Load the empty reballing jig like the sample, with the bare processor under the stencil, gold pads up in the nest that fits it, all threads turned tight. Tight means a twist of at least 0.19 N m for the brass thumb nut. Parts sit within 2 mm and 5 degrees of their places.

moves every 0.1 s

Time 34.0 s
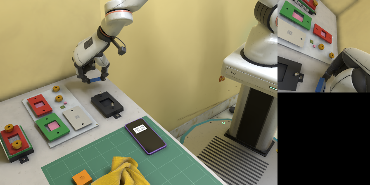C537 R459649470507595531402512484020t522537677i521593678m509563589r485560580l469559573e568520474

R504503496517493505500
R503503496517493505500
R504504497515492506500t500513497r500501499
R505505498513491508500
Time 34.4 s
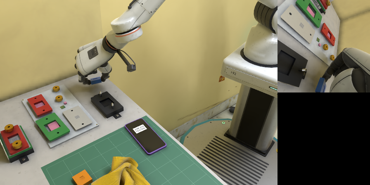C537 R459650470495586552403509475020t521537676i521593678m509563589r486561580l469559573e568521468

R505505499512490508500
R505506499512489508500
R504507498511489508500
R504508499511490508500
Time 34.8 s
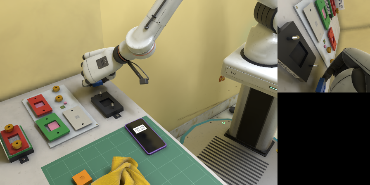C537 R460652469476574563408503462020t521538676i521593678m509563589r486561579l469559572e568521465

R503507499510491508500
R503508499507493506500
R503507500504495504500
hold
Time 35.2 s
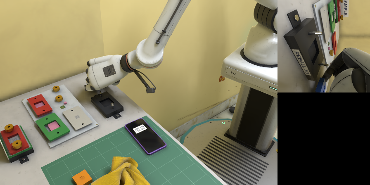C537 R460655469465566567411500454020t521538676i521593678m509563589r486561579l469559572e566524463

R501500500
hold
hold
R501501501
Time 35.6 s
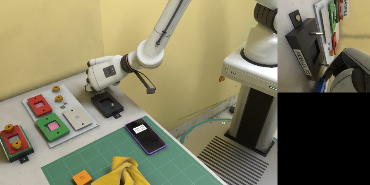C537 R460655469465566567411500454020t521538676i521593678m509563589r486561579l469559572e566524463

R501503501
R501504501
R500503500
R501503500
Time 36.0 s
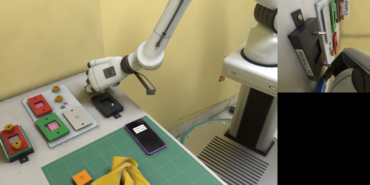C537 R460656469465566567411499454020t520537676i521593678m509563589r486561579l469559572e565525463

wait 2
R501502501t501506499i501494499
R501500501t501500500i500499500
R501495501t500499500i500501500
R501488500t500499500i500502500
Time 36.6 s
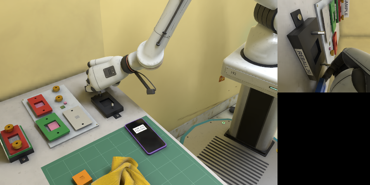C537 R460655469465566567411500454023t521535677i521595678m509564589r486561579l469559572e565525463

R500484500t499498500i500502500
R501486500t500497500i500503500
R501492501t500492500i500509500m500499506r500500504l501498503
Rt501488500i500514500m500498510r500499506l500498504
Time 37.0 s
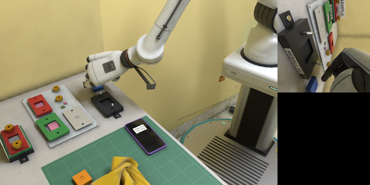C537 R460651469465566567411500454030t520530677i521601678m509563593r486560581l469558574e568522464

Rt501489500i500513500m500498511r500495507l501497508
R501499500m499500509r500497508l500499505
Rm499500506r500500505
Rr500501505l501500502
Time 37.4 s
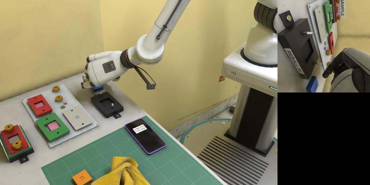C537 R460651469465566567411500454044t521521677i521611678m508562604r486558590l469557580e568522464

Rt500499500m500500502r500500503l501500502
Rt500498500i500502500l501500502
Rt500491502i500511502
Rt500478501i500523501l500500501
